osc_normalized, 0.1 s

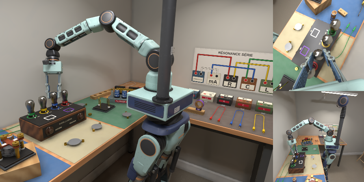R 523 297 166, -29 24 -93, 63 78 0, 39. Base. Camera -499 839 536, 59 -75 -30, -78 -63 3

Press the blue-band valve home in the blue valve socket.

[0.000, 0.000, 0.000, 0.000, 0.000, 0.000, 0.59, 0.000, 0.000, 0.000]
